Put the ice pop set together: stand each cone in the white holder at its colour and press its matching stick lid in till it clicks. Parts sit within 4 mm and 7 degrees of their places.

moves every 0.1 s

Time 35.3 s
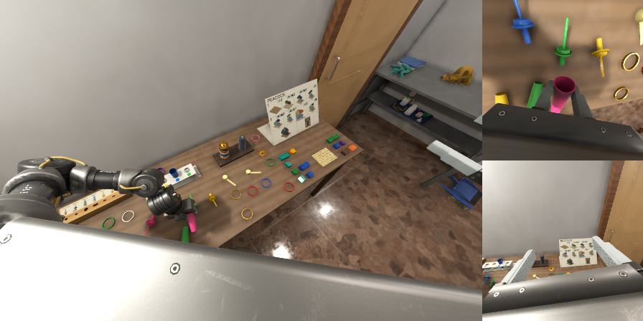C555 R609558309459507591588477541110e645591197 L442681305517598514596481520034e373594301 E508555

L459481524527508498500e443472439
L460483524525507499500e454477436
L458484525525507500500e463482436
L454484527527507501500e473483445
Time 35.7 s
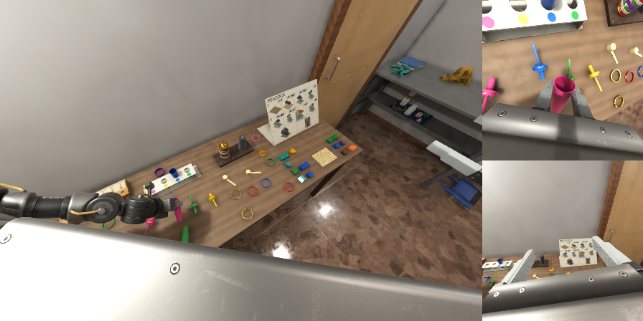C555 R609558309459507591588476541110e645591197 L426675314521587544597476503034e354584277 E508555

L449485529529507503500
L448486531529506503500
L449488531528505504500
L450489531528505504500
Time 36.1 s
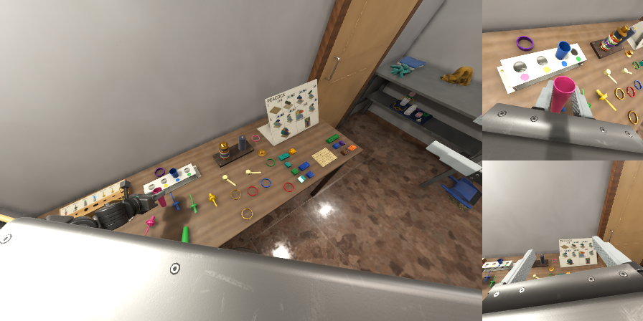C555 R609558309459507591588476541110e645592197 L406669326522566572598483486034e348579265 E508555

L452492530527504505500
L454494529526503506500
L462497527522502505500
L471500525519501504500
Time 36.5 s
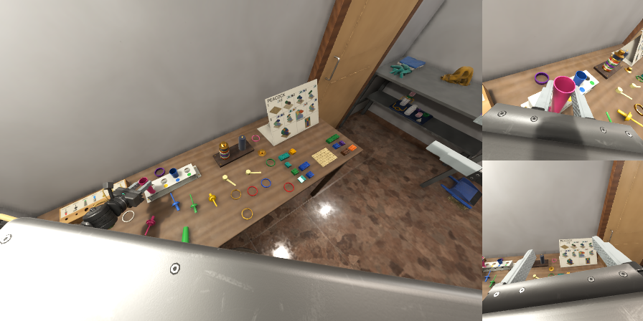C555 R609558309459507591588476541110e645592197 L389667338522540589597495478034e350583262 E508555

L483503520513500503500
L493504514507500502500
L498503508503500501500
hold
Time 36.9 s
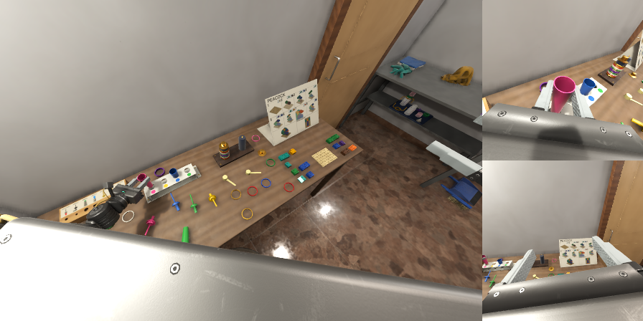C555 R609558309459507591588477541110e645591197 L385668343522532592597500477034e352590262 E508555

hold
L500501500
L500504500501499500500
L500507501501499499500
L500513500
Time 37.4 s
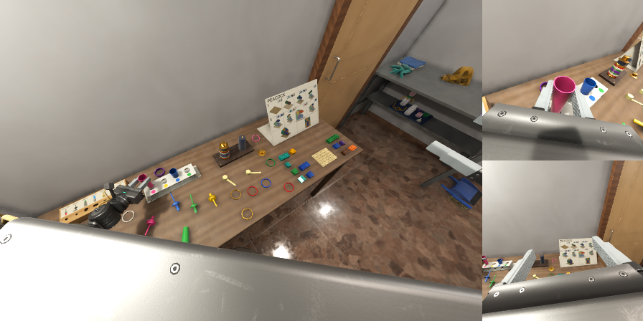C555 R609558309459507591588476541110e645591197 L385670343521531593598499478034e354592262 E508555

L499517501
L499521500
L499521500
L500520500
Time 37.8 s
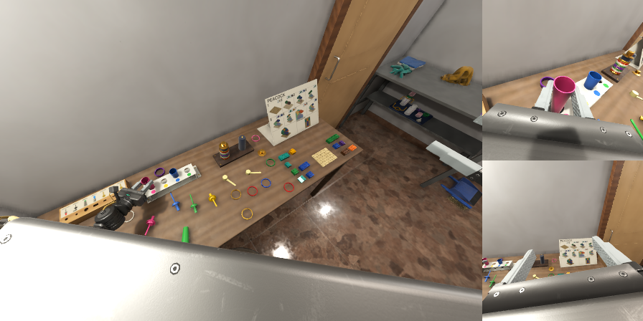C555 R609558309459507591588476541110e645591197 L385678343521531593598499478034e357599262 E508555

L500517500500500500500
L500512500
L500507500
L500505500
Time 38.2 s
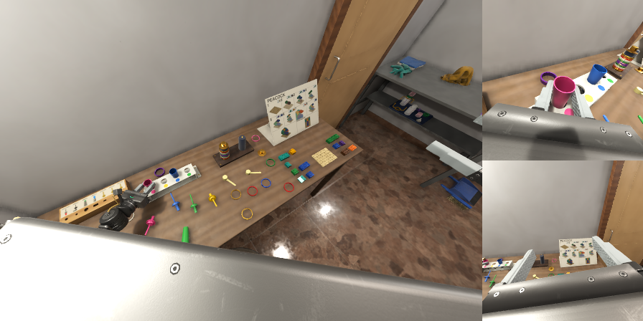C555 R609558309459507591588476541110e645591197 L385683344521530593598499478034e361604262 E508555

L500504499500500500514
hold
hold
hold
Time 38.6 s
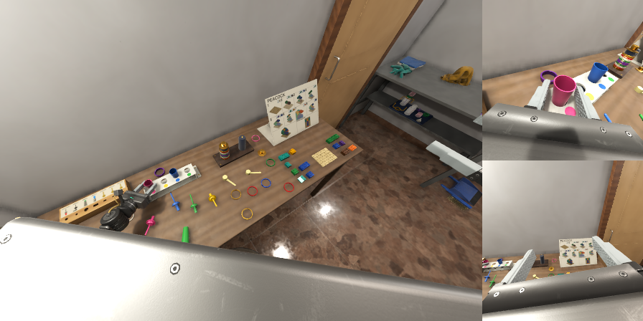C555 R609558309459507591588476541110e645591197 L385684343521530593598499478048e361605262 E508555

hold
hold
L499496495e496495502
L498491489499499499500
L498488483495496491500
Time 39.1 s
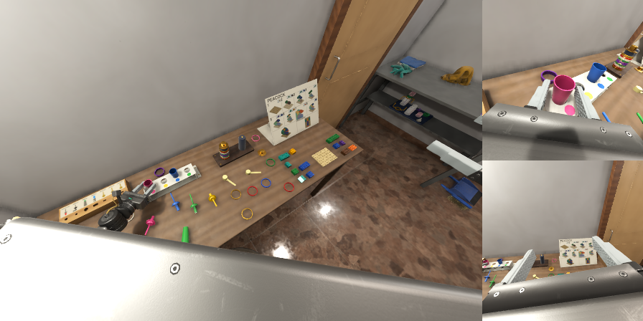C555 R609558309459507591588477541110e645591197 L385682341521531593598498479048e359602262 E508555

L500487478491492483512
L502490476488488476500
L504492477487485472500
L506494478486483471500
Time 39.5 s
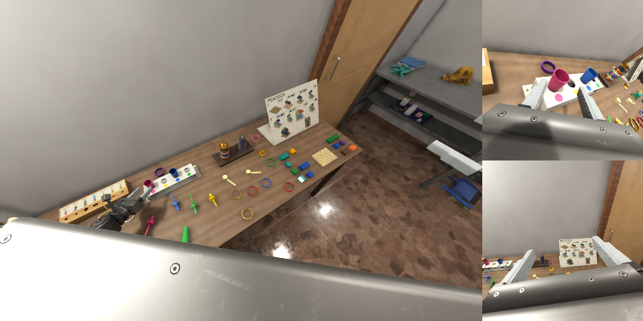C555 R609558309459507591588476541110e645591197 L385678333518538591596471493060e354594258 E508555

L507495477486483471500
L508496477487482472500
L510498476487481472500
L511498474488479472500
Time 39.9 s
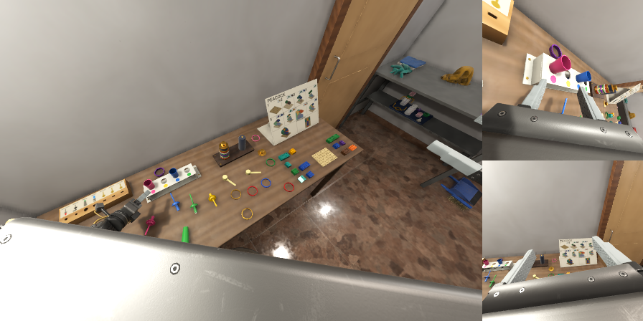C555 R609558309459507591588476541110e645591197 L389676322512550585570434529060e350588256 E508555

L512499474488479473500
L513499473489478474500
L513499473489477475500
L514500471489476475500
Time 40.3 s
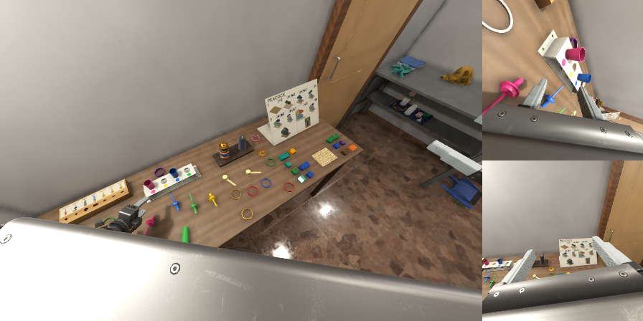C555 R609558309459507591588476541110e645591197 L394676311507560579528422556060e350587253 E508555

L514501471490476475500e502504495
L515502471491475476500
L516502470491474477500
L517502469491473478500
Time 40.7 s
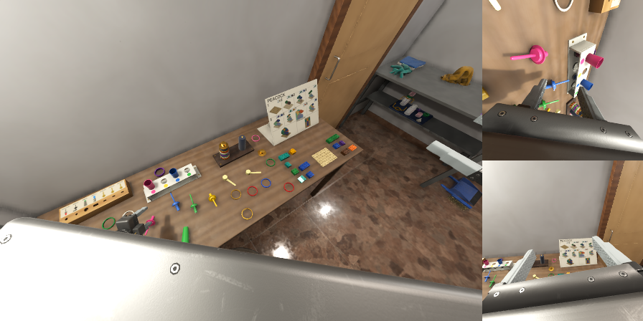C555 R609558309459507591588476541110e645591197 L400676299502569572479430568060e351590249 E508555

L517502468492473479500
L518503467493472479500
L518504467493471480500e513521466
L518504467493471481500e517520454
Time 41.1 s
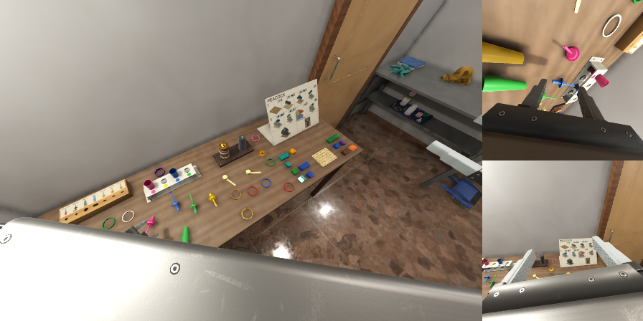C555 R609558309459507591588477541110e645591197 L406677287497576565440447560060e355597240 E508555

L519505466493470482500e521520446
L519505466494470483500e527518442
L519506466495470484500e532516439
L519507465496469485500e538513436
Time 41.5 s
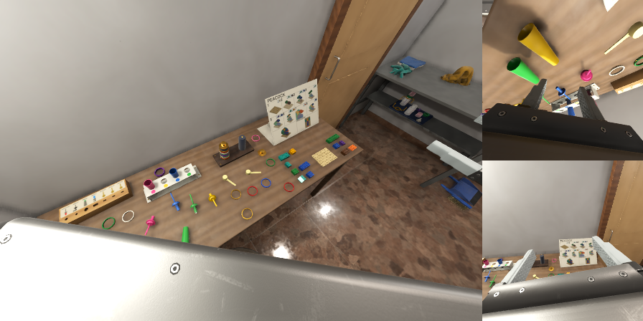C555 R609558309459507591588476541110e645591197 L415680272491584554407474526060e365604217 E508555

L519508466496468485500e541511443
L519510469496469487500e542510450
L517512473497471488500e540508460
L513512479497475491500
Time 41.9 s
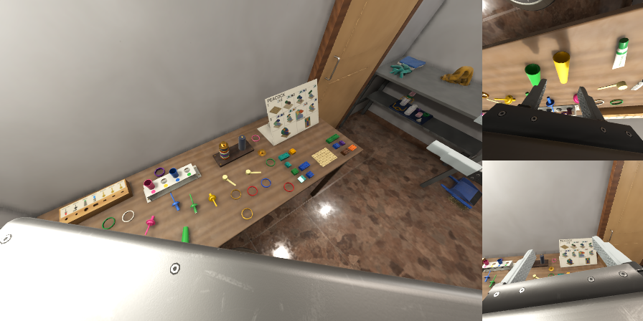C555 R609558309459507591588477541110e645591197 L422684259486589544402493483060e381609196 E508555

L508511485498480493500
L504510493499487495500
L501508498499493497500
L500505500
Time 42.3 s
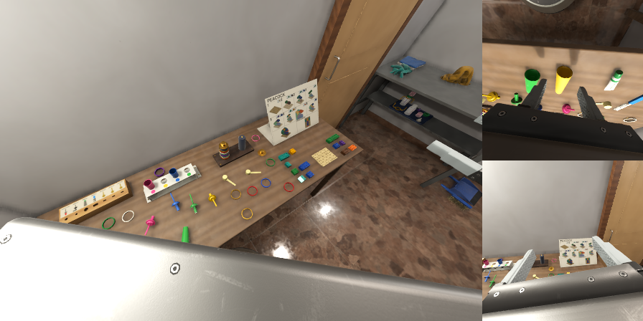C555 R609558309459507591588476541110e645591197 L425688255484591539407500463060e387611193 E508555

L500502500500499500500
hold
hold
hold
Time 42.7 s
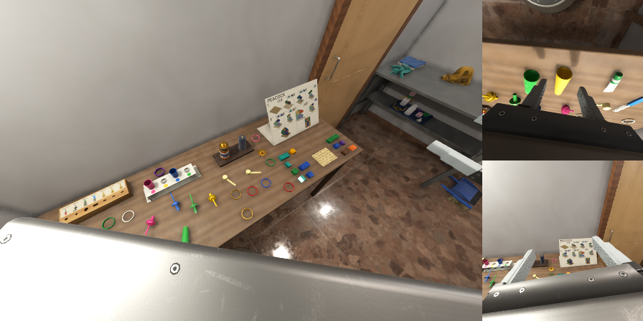C555 R609558309459507591588477541110e645591197 L425688255484591539407500462060e387611193 E508555

L499506503
L497513506
L496520509
L495524510
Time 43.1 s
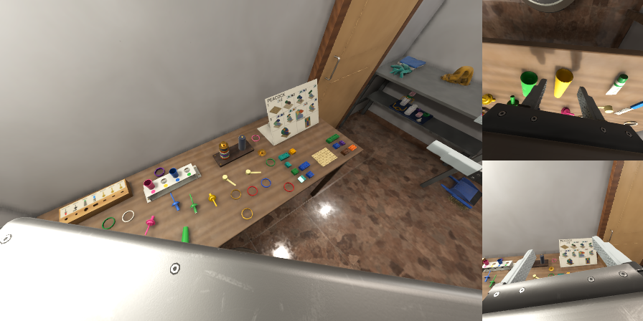C555 R609558309459507591588476541110e645591197 L424693257484591539407500462060e385613196 E508555

L496523510
L497519508
L498513505
L499508503
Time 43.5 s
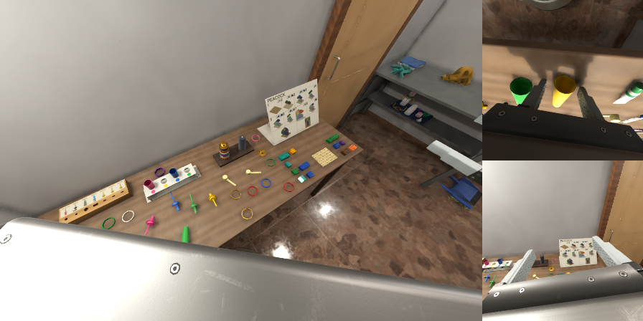C555 R609558309459507591588476541110e645591197 L422701260484591539407500462060e384615202 E508555

hold
hold
L500500500
L500500500500500500471
hold
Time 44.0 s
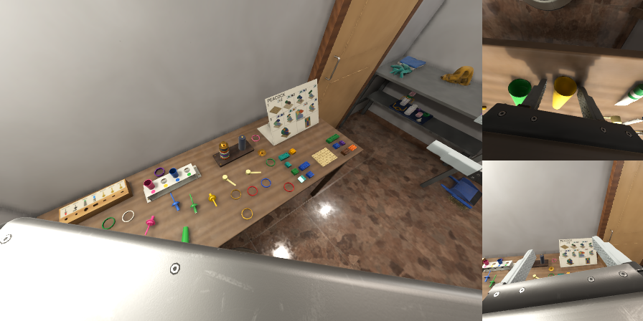C555 R609558309459507591588476541110e645591197 L422702261484591539407500462060e383615203 E508555

hold
hold
hold
hold
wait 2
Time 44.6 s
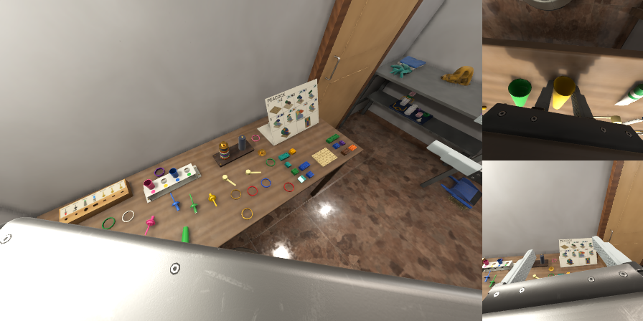C555 R609558309459507591588476541110e645591197 L422702261484591539407500462034e384615202 E508555

L499493501
L499485502500502501500
L497475508500508505500
L496469515500516510500
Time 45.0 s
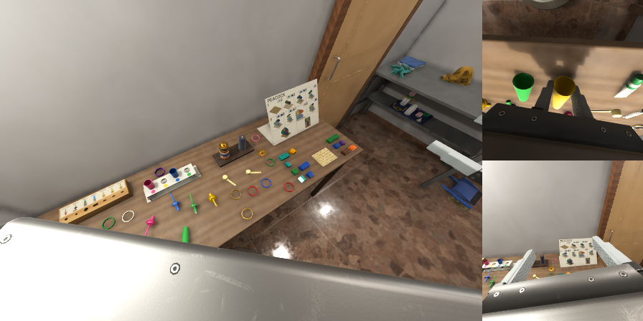C555 R609558309459507591588476541110e645591197 L422698261484590539406499465034e383614201 E508555

L495469521500523514500
L493473525499527518500e520506487
L492477529499529520500e529508482
L492480529499529521500e530510486
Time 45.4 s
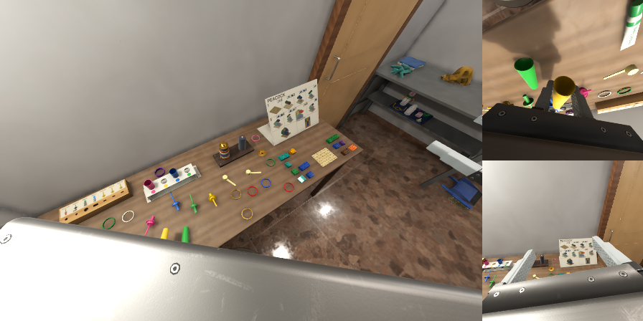C555 R609558309459507591588476541110e645591197 L419685272479587545403475502034e391617197 E508555

L492482530499529522500e530512491
L491484532498529523500e526514498
L491486532497528523500
L491487533496528523500
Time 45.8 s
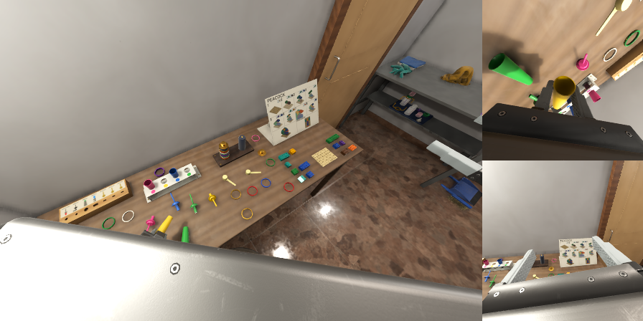C555 R609558309459507591588477541110e645591197 L416678285473580553424448539034e400622196 E508555

L491488534496527523500e523516510
L491488536495527524500e523517512
L491489535495525525500e516516518
L491489536495525526500e508516525
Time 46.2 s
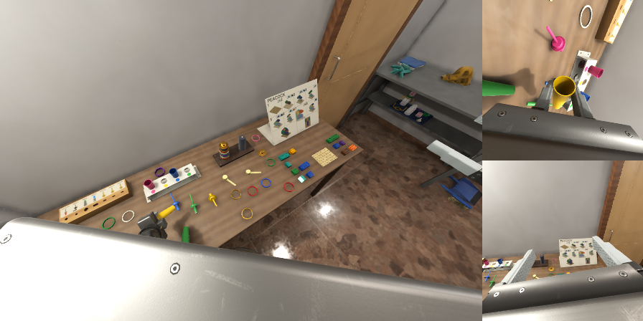C555 R609558309459507591588476541110e645591197 L412673299468574559464433565034e408629202 E508555

L490491537494524526500
L490492538494523525500
L490492538493523526500
L490493538493522526500
